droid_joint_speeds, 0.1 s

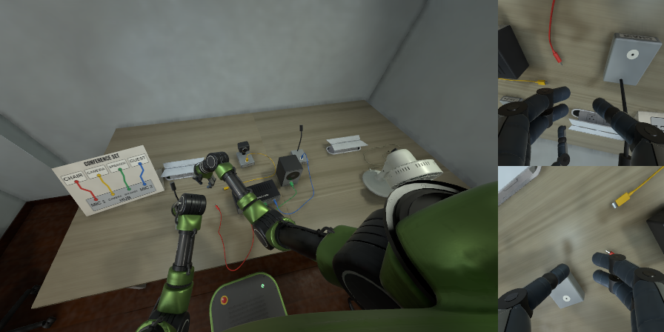R joints -21 26 78 32 -67 136, 634 66 918, 7 13 -99, -45 -88 -15, 27, tips 0 -22 146, 12 22 147, -12 21 146. L joints -22 -3 118 -40 -101 -74, 507 131 933, 44 -14 -89, 7 99 -12, 27, tips 0 23 146, 12 -21 146, -12 -22 146. Torso joints 662. Base. Camera 107 -21 1662, 60 -18 -78, -28 -96 0

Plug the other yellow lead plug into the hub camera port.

[-0.07, -0.15, 0.16, -0.14, -0.20, -1.38, 0.79, 0.000, 0.000, 0.000, 0.000, 0.000, 0.000, 0.000, 0.000, 0.000, 0.00, 0.00, 0.00, 0.00, 0.00, 0.00, 0.79, 0.000, 0.000, 0.000, 0.000, 0.000, 0.000, 0.000, 0.000, 0.000, 0.000, 0.000, 0.000, 0.00]
